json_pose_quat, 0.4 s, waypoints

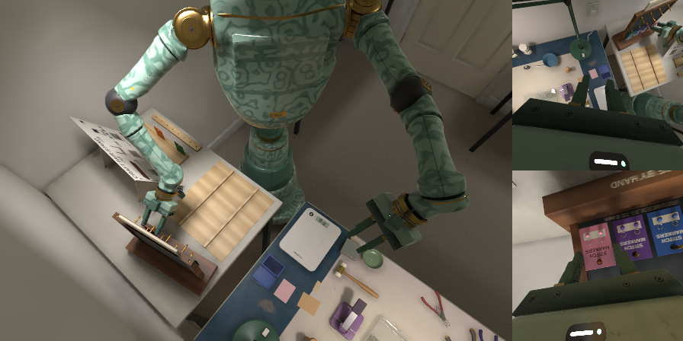R 405 -495 114, 64 -49 -59, 61 79 0, 55. L 643 98 482, 14 -57 -81, -97 -23 0, 30. Base. Camera 817 -158 1156, -50 6 -87, 12 99 0
{"right": {"position": [0.405, -0.495, 0.114], "rotation": [0.429, 0.288, 0.844, -0.146], "gripper": 0.055}, "left": {"position": [0.643, 0.098, 0.482], "rotation": [0.192, 0.746, -0.590, 0.242], "gripper": 0.030}, "base": [0.000, 0.000, 0.000]}

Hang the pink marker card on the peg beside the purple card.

{"right": {"position": [0.405, -0.494, 0.114], "gripper": 0.065}, "left": {"position": [0.643, 0.098, 0.483]}}
